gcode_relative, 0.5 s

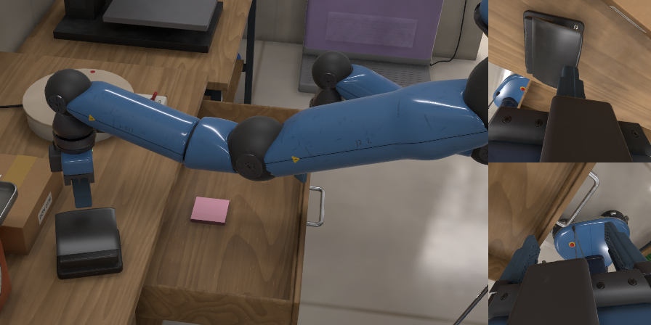R 502 89 170, 0 0 -100, 0 -100 0, 94. L 619 560 230, 0 0 -100, 90 -44 0, 0. Camera -299 953 1072, 61 -50 -61, -61 -79 4

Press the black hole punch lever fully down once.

T1 G91 G1 X0.4 Y0.2 Z-0.4
T2 G91 G1 X0.3 Y0.2 Z-13.3 A0.0 B0.0 C0.0 S0.5
